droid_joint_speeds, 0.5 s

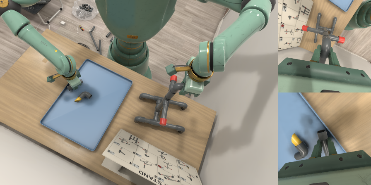R joints 90 57 -114 111 -130 75 89, 424 -290 18, 2 -2 -100, -77 -64 0, 19. L joints 131 27 -112 78 -98 111 -91, 548 177 359, -1 1 -100, -98 18 1, 24. Torso joints 290. Base. Camera 802 -47 921, -37 11 -92, -3 99 12

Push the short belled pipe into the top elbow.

[0.25, 0.18, 0.12, 0.26, 0.17, 0.22, -0.20, 1.00, 0.12, -0.09, -0.01, -0.16, 0.03, 0.19, 0.05, 0.99, 0.000, 0.000, 0.000, 0.000]
